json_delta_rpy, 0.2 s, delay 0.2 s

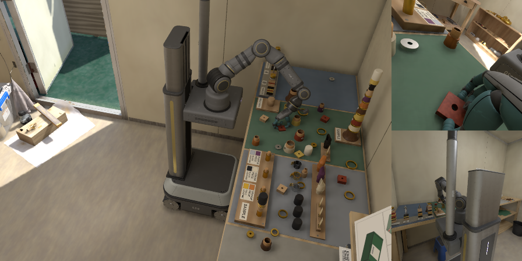R 418 -65 -2, 10 -25 -96, -93 -38 0, 21, tips 14 15 91, 14 61 92, 6 37 62. Base. Camera 312 -1491 1318, -17 69 -70, 97 25 1

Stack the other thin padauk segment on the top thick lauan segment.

{"arm": {"position": {"x": -0.9, "y": 2.9, "z": 25.5}, "rotation": {"roll": 0.0, "pitch": 0.0, "yaw": 0.5}, "grip": 0.06, "middle": {"middle_x": 0.0, "middle_y": 0.1, "middle_z": -1.7}}}
